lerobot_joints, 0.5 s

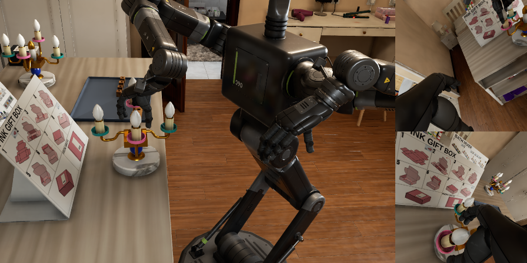R joints 118 11 -110 102 95 -104 145, 418 -71 1101, -2 -4 -100, 46 -89 3, 74, tips 15 3 124, 24 92 125, 6 92 126, -10 41 61, -22 39 57. L joints 69 120 -38 140 117 -65 9, 236 342 1183, 1 0 -100, -94 34 -1, 96, tips 15 12 123, 21 -106 124, 4 -106 125, -13 -107 122, -28 -104 102. Torso joints 355. Base. Camera 799 811 1652, -48 -70 -52, -84 54 5
{"right_j1.pos": 118.2, "right_j2.pos": 10.5, "right_j3.pos": -110.4, "right_j4.pos": 102.1, "right_j5.pos": 94.6, "right_j6.pos": -104.1, "right_j7.pos": 145.0, "right_grip.pos": 77, "right_thumb_x.pos": 14.7, "right_thumb_y.pos": 2.6, "right_thumb_z.pos": 124.2, "right_index_x.pos": 23.5, "right_index_y.pos": 92.0, "right_index_z.pos": 125.3, "right_middle_x.pos": 6.5, "right_middle_y.pos": 91.7, "right_middle_z.pos": 125.7, "right_ring_x.pos": -10.4, "right_ring_y.pos": 41.2, "right_ring_z.pos": 61.4, "right_little_x.pos": -21.7, "right_little_y.pos": 39.0, "right_little_z.pos": 56.9, "left_j1.pos": 68.7, "left_j2.pos": 120.3, "left_j3.pos": -38.4, "left_j4.pos": 140.0, "left_j5.pos": 116.7, "left_j6.pos": -64.5, "left_j7.pos": 9.2, "left_grip.pos": 100, "left_thumb_x.pos": 15.0, "left_thumb_y.pos": 12.0, "left_thumb_z.pos": 123.1, "left_index_x.pos": 21.1, "left_index_y.pos": -105.6, "left_index_z.pos": 124.2, "left_middle_x.pos": 4.0, "left_middle_y.pos": -106.2, "left_middle_z.pos": 125.3, "left_ring_x.pos": -12.5, "left_ring_y.pos": -106.9, "left_ring_z.pos": 121.5, "left_little_x.pos": -28.1, "left_little_y.pos": -104.4, "left_little_z.pos": 102.2, "t1.pos": 355.1, "forward.pos": 0.0, "left.pos": 0.0, "turn_left.pos": 0.0}

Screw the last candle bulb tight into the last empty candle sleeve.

{"right_j1.pos": 118.9, "right_j2.pos": 10.8, "right_j3.pos": -109.9, "right_j4.pos": 101.9, "right_j5.pos": 95.1, "right_j6.pos": -104.7, "right_j7.pos": 144.4, "right_grip.pos": 84, "right_thumb_x.pos": 14.9, "right_thumb_y.pos": -0.7, "right_thumb_z.pos": 124.1, "right_index_x.pos": 23.3, "right_index_y.pos": 94.7, "right_index_z.pos": 125.1, "right_middle_x.pos": 6.4, "right_middle_y.pos": 94.5, "right_middle_z.pos": 125.6, "right_ring_x.pos": -10.3, "right_ring_y.pos": 40.1, "right_ring_z.pos": 65.5, "right_little_x.pos": -20.8, "right_little_y.pos": 38.9, "right_little_z.pos": 59.3, "left_j1.pos": 68.7, "left_j2.pos": 120.3, "left_j3.pos": -38.3, "left_j4.pos": 140.0, "left_j5.pos": 116.7, "left_j6.pos": -64.5, "left_j7.pos": 9.2, "left_grip.pos": 100, "left_thumb_x.pos": 15.0, "left_thumb_y.pos": 12.0, "left_thumb_z.pos": 123.1, "left_index_x.pos": 21.1, "left_index_y.pos": -105.6, "left_index_z.pos": 124.2, "left_middle_x.pos": 4.0, "left_middle_y.pos": -106.2, "left_middle_z.pos": 125.3, "left_ring_x.pos": -12.6, "left_ring_y.pos": -106.9, "left_ring_z.pos": 121.5, "left_little_x.pos": -28.2, "left_little_y.pos": -104.4, "left_little_z.pos": 102.2, "t1.pos": 355.1, "forward.pos": -0.1, "left.pos": -0.1, "turn_left.pos": 0.0}
